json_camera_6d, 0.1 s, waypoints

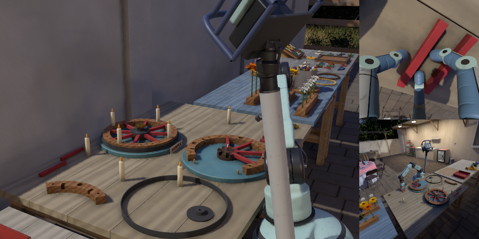R 458 106 1883, -1 94 35, 54 -29 79, 40, tips 0 -29 146, 24 14 147, -24 14 146. Base. Camera 753, 1 -94 -34
{"arm": {"position": [0.458, 0.106, 1.883], "rotation": [-0.844, -0.193, 0.501, 0.537, -0.287, 0.793], "gripper": 0.040, "thumb": [0.000, -0.029, 0.146], "index": [0.024, 0.014, 0.147], "middle": [-0.024, 0.014, 0.146]}, "base": [0.000, 0.000, 0.000]}

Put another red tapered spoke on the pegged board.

{"arm": {"position": [0.458, 0.105, 1.883], "rotation": [-0.844, -0.193, 0.501, 0.537, -0.287, 0.793], "gripper": 0.031, "thumb": [0.000, -0.025, 0.146], "index": [0.020, 0.011, 0.147], "middle": [-0.020, 0.011, 0.146]}, "base": [0.000, 0.000, 0.000]}
